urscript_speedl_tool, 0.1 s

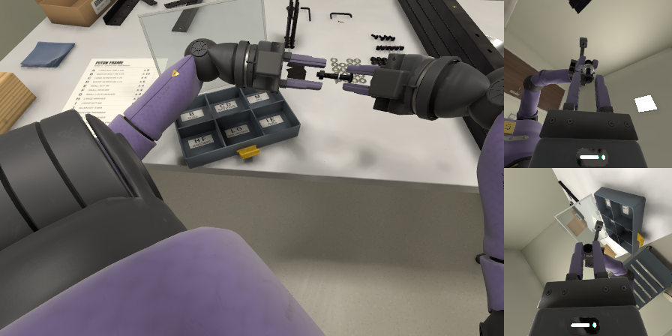R 154 238 309, -53 43 73, -10 82 -56, 14. L 98 240 322, 98 1 -18, 14 -70 70, 22. Camera 404, 0 85 53, 100 0 0

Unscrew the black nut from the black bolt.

speedl(in_tool([0.000, 0.000, 0.000, 0.00, 0.00, 0.00]), a=5) # right
rq_move(255) # right
speedl(in_tool([0.001, -0.006, -0.002, -0.02, 0.04, 2.11]), a=5) # left
rq_move(173) # left
